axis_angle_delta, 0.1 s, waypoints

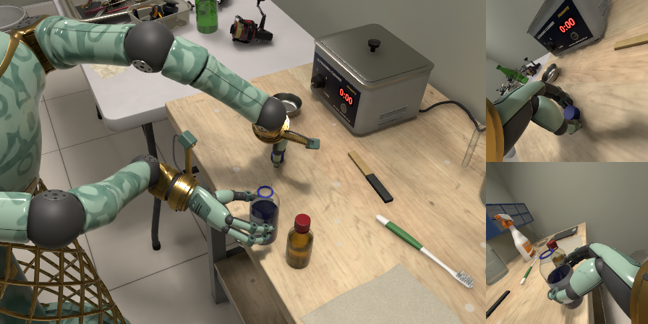R 485 120 63, 77 54 -34, 57 -82 0, 56, tips 13 6 105, 18 74 106, 3 75 105. L 458 317 12, -1 0 -100, 17 -99 0, 32, tips 13 -18 104, 20 -62 105, 6 -62 105. Camera 630 -376 675, -24 68 -69, 94 33 0

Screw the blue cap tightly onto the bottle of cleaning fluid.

right position: 0.2 0.1 -0.1; rotation: -0.23 -0.05 0.97 0.1; gripper: 4.7; thumb: 0.0 0.5 0.0; index: 0.0 -0.4 0.0; middle: 0.0 -0.5 0.0
left position: 0.0 0.0 -0.1; gripper: 2.3; thumb: 0.0 -0.4 0.0; index: 0.0 0.5 0.0; middle: 0.0 0.5 0.0
